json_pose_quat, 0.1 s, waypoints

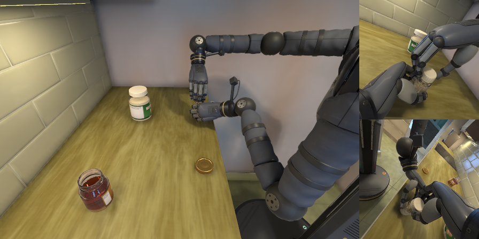R 528 118 101, 0 0 -100, -73 69 0, 36, tips 15 21 125, 21 72 126, 4 72 125, -13 71 122, -27 76 110. L 528 121 45, 74 -43 -52, -50 -87 0, 37, tips 16 -19 125, 21 -70 126, 4 -71 126, -12 -67 122, -28 -65 109. Camera 113 664 450, 58 -58 -57, -70 -71 1
{"right": {"position": [0.528, 0.118, 0.101], "rotation": [0.001, -0.395, 0.919, 0.001], "gripper": 0.036, "thumb": [0.015, 0.021, 0.125], "index": [0.021, 0.072, 0.126], "middle": [0.004, 0.072, 0.125], "ring": [-0.013, 0.071, 0.122], "little": [-0.027, 0.076, 0.110]}, "left": {"position": [0.528, 0.121, 0.045], "rotation": [0.126, 0.842, -0.226, 0.474], "gripper": 0.037, "thumb": [0.016, -0.019, 0.125], "index": [0.021, -0.070, 0.126], "middle": [0.004, -0.071, 0.126], "ring": [-0.012, -0.067, 0.122], "little": [-0.028, -0.065, 0.109]}}

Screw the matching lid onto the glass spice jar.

{"right": {"position": [0.529, 0.118, 0.100], "rotation": [0.001, -0.185, 0.983, -0.001], "gripper": 0.020, "thumb": [0.015, 0.029, 0.123], "index": [0.021, 0.066, 0.125], "middle": [0.004, 0.069, 0.125], "ring": [-0.013, 0.065, 0.122], "little": [-0.028, 0.069, 0.109]}, "left": {"position": [0.528, 0.121, 0.044], "rotation": [0.128, 0.842, -0.226, 0.473], "gripper": 0.021, "thumb": [0.016, -0.031, 0.123], "index": [0.020, -0.065, 0.125], "middle": [0.004, -0.066, 0.125], "ring": [-0.012, -0.067, 0.121], "little": [-0.028, -0.066, 0.109]}}
